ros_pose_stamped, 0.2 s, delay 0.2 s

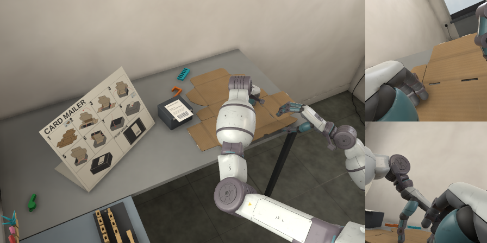R 746 -25 59, 58 62 -53, 64 5 76, 51, tips 21 18 154, 30 89 155, 6 89 154. L 898 49 23, 1 0 -100, -56 83 -1, 77, tips 22 -9 153, 30 -107 155, 6 -106 154. Base. Camera 91 745 1081, 61 -27 -75, -41 -91 0
right_pose: {position: {x: 0.7463, y: -0.0253, z: 0.0589}, orientation: {x: 0.496, y: 0.720, z: 0.479, w: 0.074}}
right_gripper: {position: 0.0508}
right_thumb: {thumb_x: 0.0207, thumb_y: 0.0183, thumb_z: 0.1535}
right_index: {index_x: 0.0296, index_y: 0.0894, index_z: 0.1547}
right_middle: {middle_x: 0.0060, middle_y: 0.0895, middle_z: 0.1543}
left_pose: {position: {x: 0.8977, y: 0.0487, z: 0.0227}, orientation: {x: -0.295, y: 0.955, z: -0.002, w: 0.006}}
left_gripper: {position: 0.0769}
left_thumb: {thumb_x: 0.0215, thumb_y: -0.0091, thumb_z: 0.1529}
left_index: {index_x: 0.0298, index_y: -0.1066, index_z: 0.1545}
left_middle: {middle_x: 0.0059, middle_y: -0.1062, middle_z: 0.1545}
base: {forward: 0.0000, left: 0.0000, turn_left: 0.000}

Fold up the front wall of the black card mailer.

right_pose: {position: {x: 0.7999, y: -0.0096, z: 0.0947}, orientation: {x: 0.543, y: 0.703, z: 0.430, w: 0.158}}
right_gripper: {position: 0.0289}
right_thumb: {thumb_x: 0.0225, thumb_y: 0.0332, thumb_z: 0.1528}
right_index: {index_x: 0.0296, index_y: 0.0892, index_z: 0.1539}
right_middle: {middle_x: 0.0060, middle_y: 0.0896, middle_z: 0.1543}
left_pose: {position: {x: 0.8969, y: 0.0491, z: 0.0101}, orientation: {x: -0.299, y: 0.954, z: -0.005, w: 0.003}}
left_gripper: {position: 0.0744}
left_thumb: {thumb_x: 0.0271, thumb_y: -0.0126, thumb_z: 0.1541}
left_index: {index_x: 0.0297, index_y: -0.1061, index_z: 0.1547}
left_middle: {middle_x: 0.0057, middle_y: -0.1081, middle_z: 0.1545}
base: {forward: 0.0002, left: 0.0002, turn_left: 0.000}
